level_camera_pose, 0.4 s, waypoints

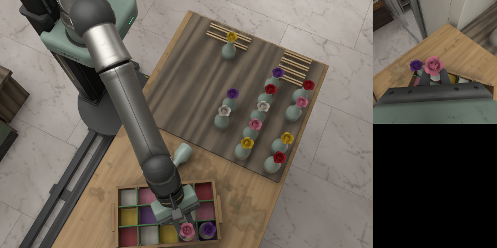R 0 940 36, 30 74 -60, -89 0 -45, 21. Base. Camera 1946, 0 94 33, 100 0 0
R500735259530574440411500455021 B500500500

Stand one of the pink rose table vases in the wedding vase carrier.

R500743259530574440411500455000
